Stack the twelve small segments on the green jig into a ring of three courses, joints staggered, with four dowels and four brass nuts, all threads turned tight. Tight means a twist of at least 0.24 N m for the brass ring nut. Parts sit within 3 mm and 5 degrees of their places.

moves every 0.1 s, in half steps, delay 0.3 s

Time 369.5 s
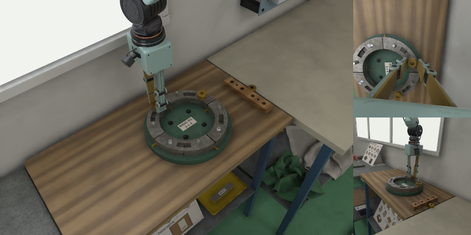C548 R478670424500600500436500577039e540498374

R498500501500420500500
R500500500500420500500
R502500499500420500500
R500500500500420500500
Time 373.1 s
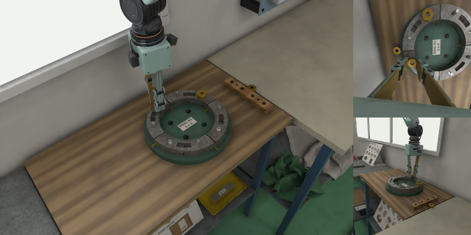C548 R478670424500600500529500404030e540498374

R500500500500580500500
R500500500500580500500
R500500500500580500500
R500500500500580500500
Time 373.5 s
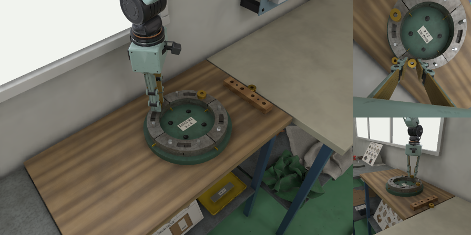C548 R478670424500600500469500405030e540498374

R500500500500580500500
R500500500500580500500
R500500500500580500500
R500500500500580500500
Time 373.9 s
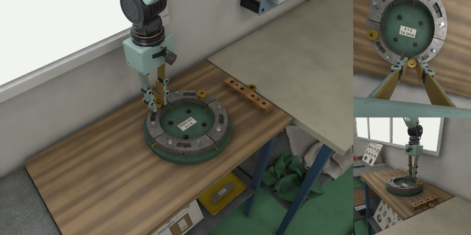C548 R478670424500600500420500440030e540498374

R500500500500580500500
R500500500500580500500
R500500500500580500500
R500500500500580500500
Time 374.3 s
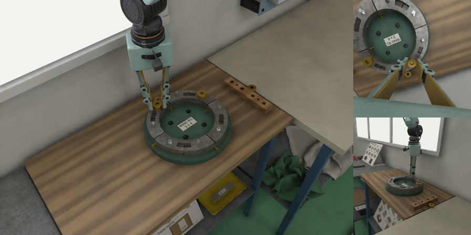C548 R478670424500600500400500497030e540498374

R500500500500580500500
R500502500500580500500
R500502500500580500500
R500502500500580500500
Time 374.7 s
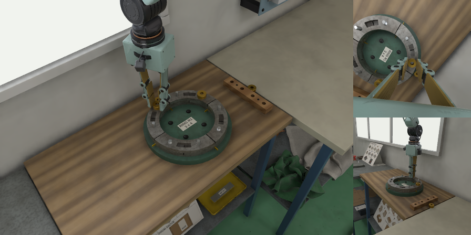C548 R478670424500600500417500555030e540498374

R500502500500580500500
R500502500500580500500
R500502500500580500500
R500502500498580501500
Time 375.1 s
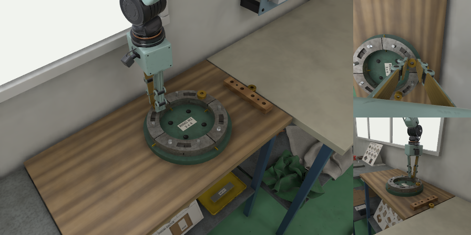C548 R478670424500600500464500593030e540498374

R500502500498572501500
R500502500500562500500
R500500500500542500500
R500500500500518500500
